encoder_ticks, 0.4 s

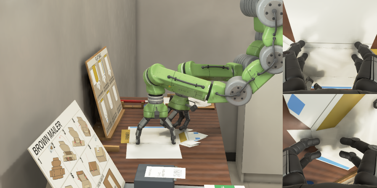R joints -34 -30 65 63 26 -102 16, 424 10 8, 23 5 -97, 62 76 19, 42, tips 19 -28 129, 18 30 130, -18 30 130, -18 -30 131. L joints -5 -5 37 73 132 133 -38, 484 159 15, 0 -1 -100, 99 11 0, 120, tips 18 68 147, 18 -68 147, -18 -68 147, -18 68 146. Torso joints 728. Base. Camera 359 1881 617, 10 -97 -24, -99 -10 0
1659,1702,2784,2762,2348,892,2228,42,19,-28,129,18,30,130,-18,30,130,-18,-30,131,1990,1989,2465,2883,3545,3559,1621,120,18,68,147,18,-68,147,-18,-68,147,-18,68,146,728,0,0,2048

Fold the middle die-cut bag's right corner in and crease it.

1655,1688,2795,2776,2346,885,2234,50,19,-36,135,18,30,130,-18,30,130,-18,-29,130,1987,1974,2479,2895,3532,3571,1614,120,18,68,147,18,-68,147,-18,-67,147,-18,66,148,728,0,0,2048
